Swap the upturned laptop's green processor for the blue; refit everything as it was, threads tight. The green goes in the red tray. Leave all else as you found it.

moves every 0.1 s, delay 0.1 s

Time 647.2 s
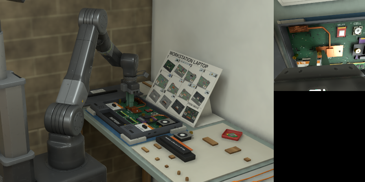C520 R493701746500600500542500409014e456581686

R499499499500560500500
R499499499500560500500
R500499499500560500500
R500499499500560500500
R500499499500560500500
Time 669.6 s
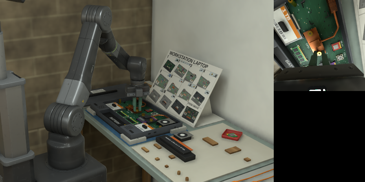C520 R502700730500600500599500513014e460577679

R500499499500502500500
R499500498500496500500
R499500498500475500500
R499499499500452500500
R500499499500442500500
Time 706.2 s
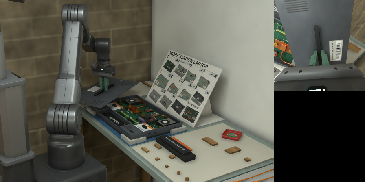C520 R462685757500600500408500540013e439576682

R524498459500479499500
R526498462500478499500
R529499465500478500500
R534499468499478500500
R538498472499478499500
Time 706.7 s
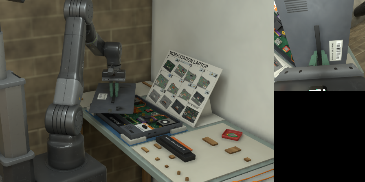C520 R476685736500600501400500499013e444569670

R542499478500478499500
R545500483500479500500
R544503487500481500500
R538507490500484500500
R525510493500489499500
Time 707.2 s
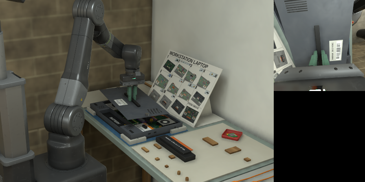C520 R498686726499600500409499459013e455569668

R513511496500494499500
R505509498
R501506498
R499503499
R499500499
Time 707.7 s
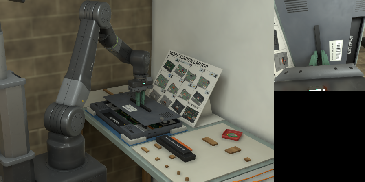C520 R506691724500600500414500450013e460572671

hold
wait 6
R498505497
R496512496
R496513497
R498508499
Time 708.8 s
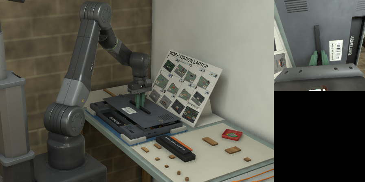C520 R505694723500600500414500450013e460573672

R500505499
R500503499
hold
hold
R500501498500500500517
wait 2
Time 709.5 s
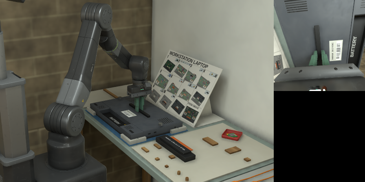C520 R505698723500600500414500450013e461574674

hold
hold
R499499499
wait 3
R500488499
R498477501500497500496
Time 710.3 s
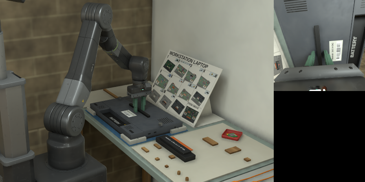C520 R505698723500600500414500450030e461574674

R492474512500482500500
R485478525500465500500
R480486533500454500500
R477492536500450500500
R476496537500448500500
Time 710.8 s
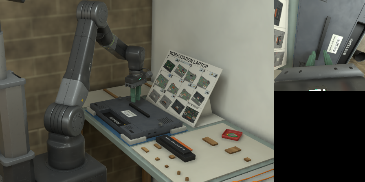C520 R499687732500600500444500417026e456572673

R476498537501447500500
R477500537501447500500
R477500536500448500500
R480501532500454500500
R483503526501461500500
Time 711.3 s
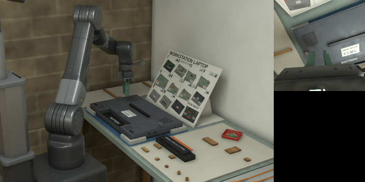C520 R487687753500600499538499407026e450578684

R487503519501471501500
R491503512501480501500
R495503507501488500500
R497503503500494500500
R499501501500497500500
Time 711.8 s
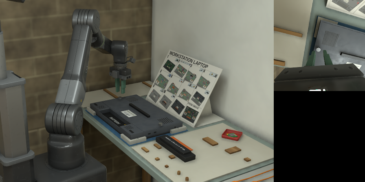C520 R481689763500600500577500437026e448583690

R500500500
hold
hold
R500508498
R499515498
R499516498
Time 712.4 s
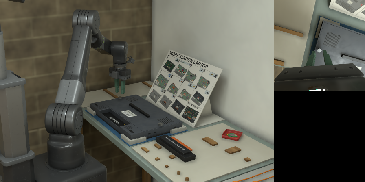C520 R480691764500600500579500439026e448584691

R499511498
R500507498
R500504499
hold
hold
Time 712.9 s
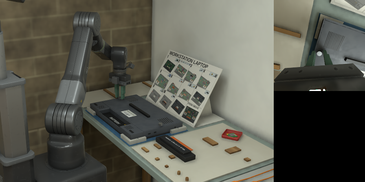C520 R480697764500600500579500439026e449586694

R500499498500500500474
hold
hold
hold
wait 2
R500500499500525500500
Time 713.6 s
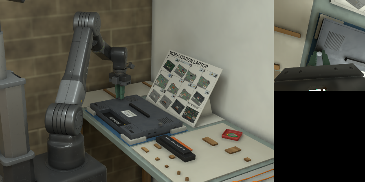C520 R480697764500600500579500439016e449586694

R500500499500550500500
R500500499500559500500
R500500499500560500500
R500500499500560500500
R500500499500560500500
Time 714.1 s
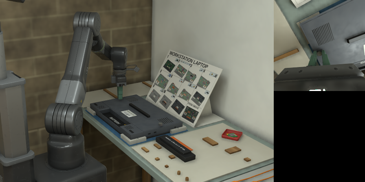C520 R480697764500600500510500401016e449586694

R500500499500560500500
R500500499500560500500
R500500499500560500500
R500500499500560500500
R500500499500560500500
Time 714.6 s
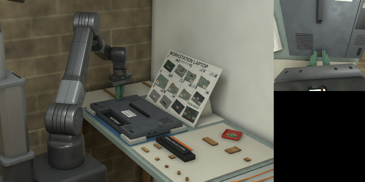C520 R480697764500600500415500447016e449586694

R500500499500560500500
R500500499500560500500
R500500499500560500500
R500500499500560500500
R500500499500560500500
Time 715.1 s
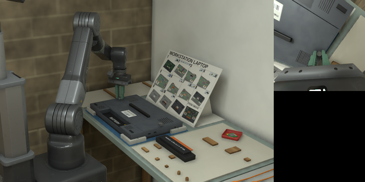C520 R480697764500600500416500554016e448586694

R500500499500560500500
R500500499500560500500
R500500499500560500500
R500500499500560500500
R500500499500560500500
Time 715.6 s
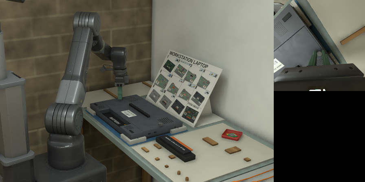C520 R480697764500600500512500599016e449587694

R500500499500560500500
R500500499501560500500
R500500499501556500510
R500500499500535500500
hold
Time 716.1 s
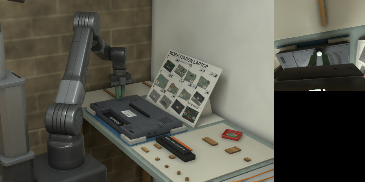C520 R480697764500600500594500535016e449586694

R500500499500502500500
hold
hold
R500499498501495500500
R500498499501475500500
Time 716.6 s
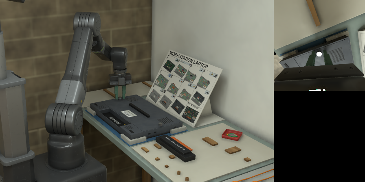C520 R480698764500600500597500524026e449587694

R500498499500453500500
R499498499500442500500
R499499499500440500500
R500499498500440500500
R500499498500440500500
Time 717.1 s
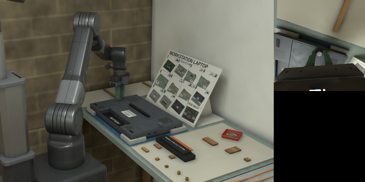C520 R480697764500600500550500587026e449586694

R500499499500440500500
R500499499500440500500
R500499499500440500500
R500499498500440500500
R500499499500440500500
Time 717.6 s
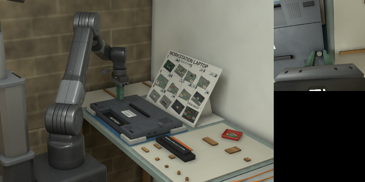C520 R480697764500600500443500582026e449586694

R500499499500440500500
R500499499500440500500
R500499498500440500500
R499499498501440500500
R499499499501440500500
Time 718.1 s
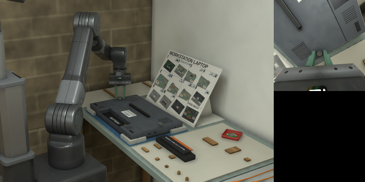C520 R480697764500600500401500485026e449587694

R500499499500441500500
R500499499500441500500
R500499499500440500500
R500499498500440499500
R500499498500440499500
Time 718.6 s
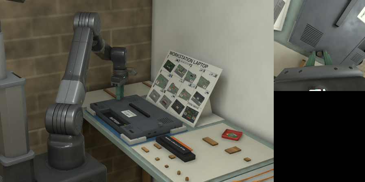C520 R480697764499600500470500405026e449587694

R500499499500440500500
R500499499500440500500
R500499499501444500474
R499499499501465500500
R500499498500487500500
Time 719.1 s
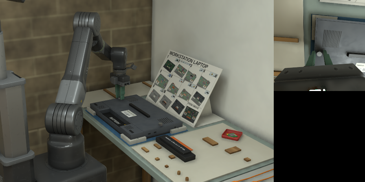C520 R480697764500600500572500430026e448586694

hold
hold
hold
hold
R500499499500525500500
R500499499500550500500
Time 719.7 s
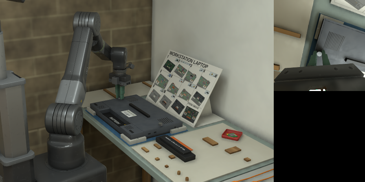C520 R480697764500600500576500436016e448586694

R500499499500559500500
R500499499500560500500
R500499499500560500500
R500499499500560500500
R500499499500560500500
